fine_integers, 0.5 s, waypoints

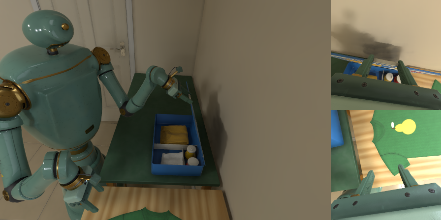R 433 -271 965, 33 15 -93, 42 -91 0, 61. L 581 277 1127, 77 32 -56, 39 -92 0, 60. Base. Camera 746 -472 1597, -29 75 -59, 92 40 5
43312,-27053,96532,-29391,-6429,-5563,6133,58090,27678,112655,-25664,-5129,-13692,6002,0,0,0

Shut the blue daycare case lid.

43321,-27070,96533,-29392,-6430,-5572,6133,53703,25857,110398,-26019,-5221,-13173,5823,0,-27,-5
